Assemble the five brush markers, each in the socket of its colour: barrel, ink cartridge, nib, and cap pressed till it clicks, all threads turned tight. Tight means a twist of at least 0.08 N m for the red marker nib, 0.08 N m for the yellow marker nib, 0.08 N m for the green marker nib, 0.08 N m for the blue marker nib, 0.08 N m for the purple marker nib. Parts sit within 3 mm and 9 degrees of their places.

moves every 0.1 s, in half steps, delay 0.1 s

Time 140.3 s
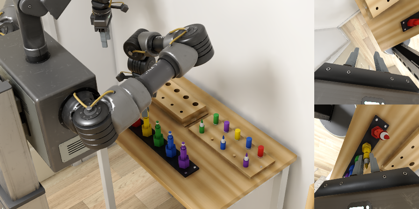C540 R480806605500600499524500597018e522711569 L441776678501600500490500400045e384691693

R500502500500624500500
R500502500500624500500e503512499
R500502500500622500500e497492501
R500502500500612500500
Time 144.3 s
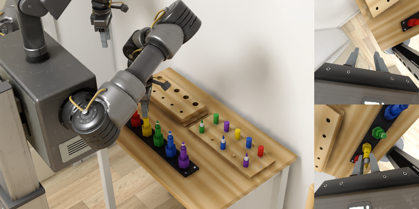C540 R481806605501600500491500400018e512694572 L441776678500600500490500400045e384691693

R500500500500552500500
R498500499500584500500
R498500499500608500500e514516497
R500502500500622500500
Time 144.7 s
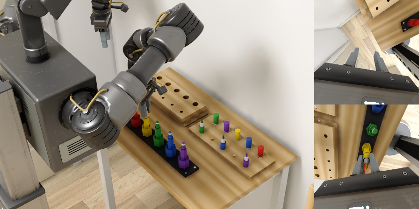C540 R481806605500600500450500414018e513696571 L441776678500600500490500400045e384691693

R500502500500624500500
R500500500502624501500
R500500500502624501500e513518494
R500502500500622500500
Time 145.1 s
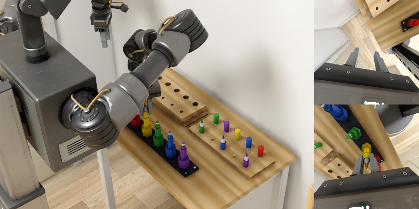C540 R481806605500600500401500483018e517700571 L441776678501600500490500400045e384691693

R500500500500624500500
R500500500500626500500
R500502500500626500500e511522497
R500502500500624500500
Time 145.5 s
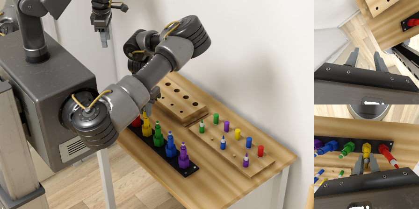C540 R481806604500600500424500565018e519704570 L441776678501600500490500400045e384691693

R500502500500624500500
R500502500500624500500
R500502500500624500500e509516496
R500502500500624500500
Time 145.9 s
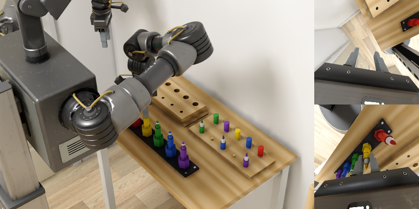C540 R481806604500600499502501600018e521709569 L441776678501600500490500400045e384691693

R500502500500624500500
R500502500500626500500e500500500
R500502500500622500500
R500502500500622500500e500502500
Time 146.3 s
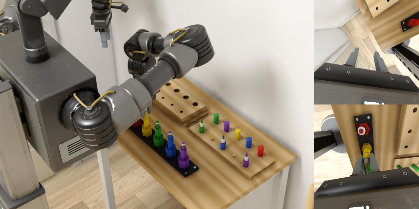C540 R481806604500600499579500562018e522711569 L441776678500600500490500400045e384691693

R500502500500620500500
R500502500500600500500
R500502500500572500510e499508502
R500502500500540500500
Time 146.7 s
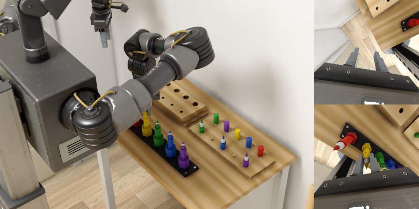C540 R481806605500600499600500490018e523713569 L441776678500600500490500400045e384691693

hold
hold
hold
hold
R500498500500476500500
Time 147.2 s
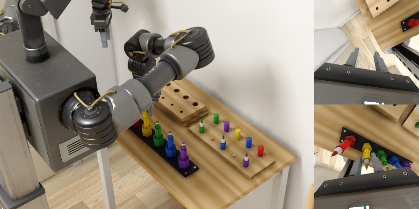C540 R481807605500600499598500479028e523713569 L441776678500600500490500400045e384691693

R500498500500448500500e495482501
R500500500500414500500
R500500500500390500500
R500500500500380500500
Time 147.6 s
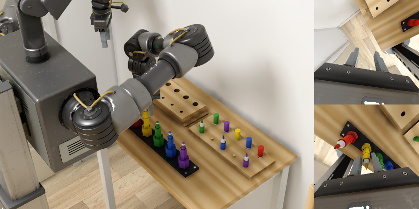C540 R481806605500600499599500513028e522711569 L441776678500600500490500400045e384691693

R500500500502378501500e492478502
R501500498502376501500
R498498499500376500500
R498498499500376500500
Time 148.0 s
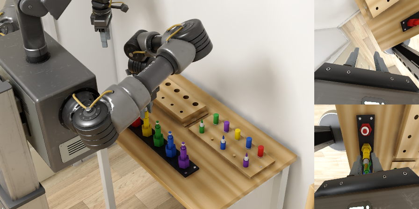C540 R481807605500600500555500584028e520707569 L441776678500600500490500400045e384691693

R500500500500376500500e488478504
R500500500500378500500
R500500500500376500500e485474505
R501500498500376500500
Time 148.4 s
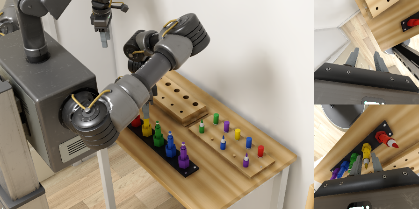C540 R481806605500600499471501596028e518702570 L441776678500600500490500400045e384691693

R500500500502376501500
R500500500502376501500e487476502
R500500500500376500500
R500498500500376500500
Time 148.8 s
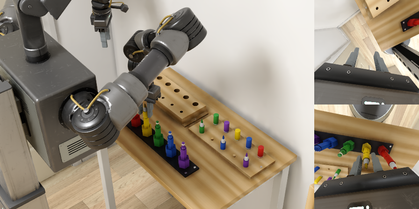C540 R481807605500600500408500538028e515698571 L441776678500600500490500400045e384691693

R500498500500376500500
R501500498500376500500e497494501
R498500499500376500500
R500500500502374501500
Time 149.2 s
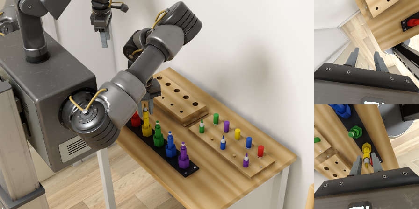C540 R481806605500600499411500454028e513695572 L441776678501600500490500400045e384691693

R500500500500380500500e504504498
R500500500500402500500
R500500500500426500483
R501498498500458500500
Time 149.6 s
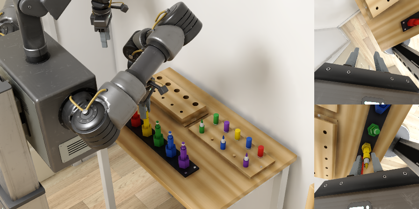C540 R480807605500600500473500404028e513695572 L441777678500600500490500400045e384691693

hold
R500500500
R500500500500506500500
R500500500500526500500
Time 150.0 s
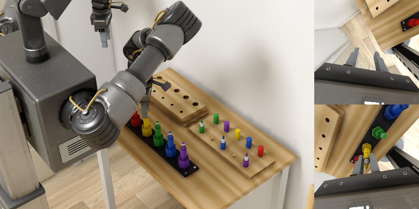C540 R481806605500600500491500400018e512694572 L441776678501600500490500400045e384691693

R500500500500550500500
R500500500500584500500
R500500500500608500500
R500500500500620500500e514518497
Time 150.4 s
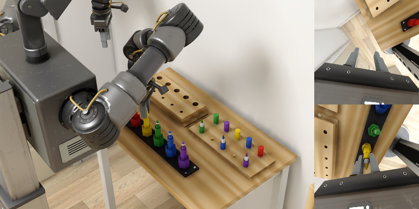C540 R481806605500600500458500409018e514696572 L441776678500600500490500400045e384691693

R500500500500624500500
R500500500500624500500
R500500500500622500500
R500500500502624501500e512520496
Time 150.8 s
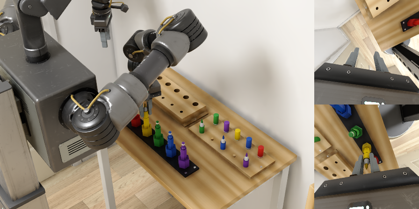C540 R481806605500600499404500472018e517701571 L441776678501600500490500400045e384691693

R500500500502624501500
R500500500500624500500
R499500502500624500500
R499500502500624500500e508520498
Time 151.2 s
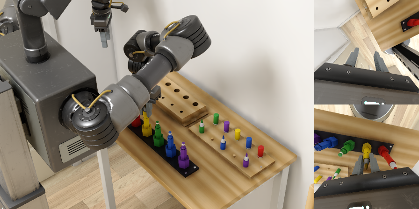C540 R481806604500600500418500557018e520705570 L441776678501600500490500400045e384691693

R500500500500622500500
R500500500500624500500
R500500500500624500500e509522496
R500502500501622498500
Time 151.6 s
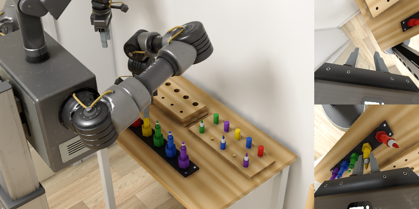C540 R481806605500600499492501600018e522710569 L441776678501600500490500400045e384691693

R500502500501624498500e503508499
R500500500500626500500e497494501
R500500500502624501500
R500500500500624500500e503512499
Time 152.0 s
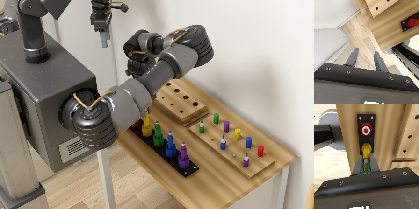C540 R481807604500600499571500570019e522711569 L441776678500600500490500400045e384691693

R500500500500620500500e503510499
R500500500500600500500e497490501
R500500500500574500514
R500500500500542500500
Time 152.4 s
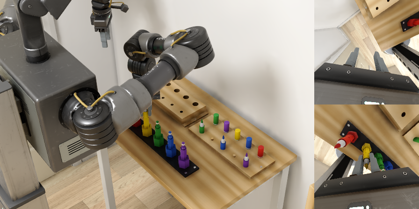C540 R481807605500600500600500497019e522712569 L441776678500600500490500400045e384691693

hold
R500500500500504500500
hold
hold
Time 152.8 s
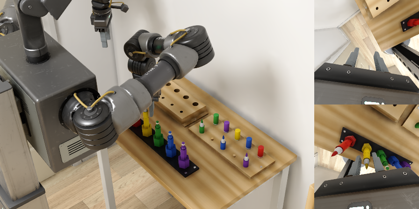C540 R481807605500600500598500478033e522712569 L441776678500600500490500400045e384691693

hold
hold
R501490498500490500500
R501474498500476500500e498472496
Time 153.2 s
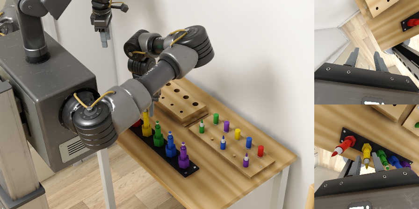C540 R481807605500600500598500479033e522712569 L441776678500600500490500400045e384691693

R500442500500446500500e495440490
R500416500500420500500e492420483
R507414500500402500500e494420475
R520430498500394500500e499432471
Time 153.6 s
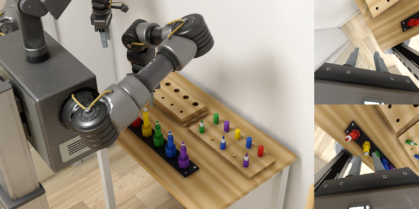C540 R481794605500600500598500522033e521702567 L441776678500600500490500400045e384691693

R550460498500394500500e513456463
R583484499500392500500e527474456
R604500498499392502500e534486453
R616504498500390500500e531488453
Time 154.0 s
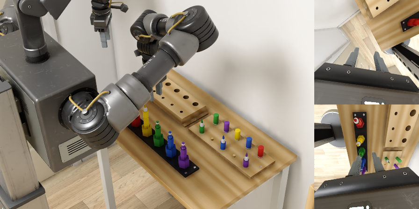C540 R493786604500600500556500583033e524692560 L441776678501600500490500400045e384691693

R619522498500390500500e526500465
R616546498501392498500
R609572498501398498500
R597590498501410498500
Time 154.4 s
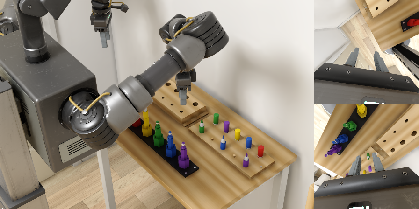C540 R517793604500600500483500599033e530692552 L441776678501600500490500400045e384691693

R574590498500430500500e522566502
R549576497501452498500e523572500
R523548497501476498500e518556497
R507520500e509528496
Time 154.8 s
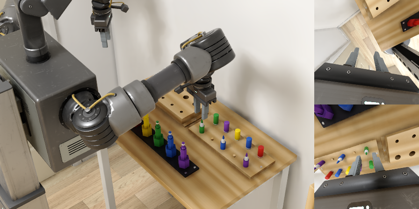C540 R531809604500600499443500582033e534704552 L442776678500600500490500400045e384691693

Re504512498
hold
R497500501
hold
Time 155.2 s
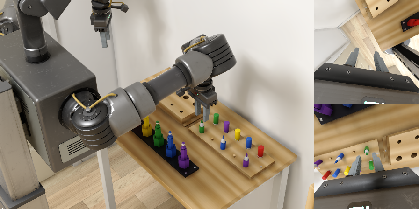C540 R531810604500600500442500581033e536708551 L441776678501600500490500400045e384691693

hold
hold
R500510500
R500526500
R500554500
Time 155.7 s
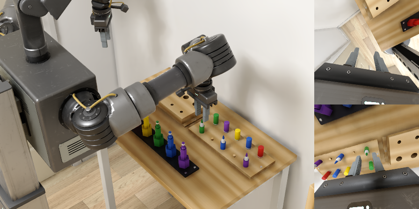C540 R531811604500600500442500581033e536709551 L441776678501600500490500400045e384691693

R500570500
R500562500
R500538500500500500478
R500518500
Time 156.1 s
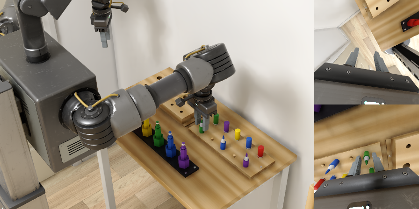C540 R531823604500600499442501581033e536718554 L442776678500600500490500400045e384691693

hold
hold
hold
hold
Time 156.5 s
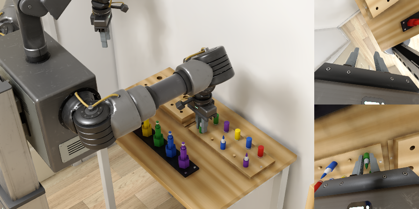C540 R531826604500600499442501581018e536720554 L441776678500600500490500400045e384691693

R501498498
R501488498
R500474500
R497442501500494500500
R492414498500484500500e498426485
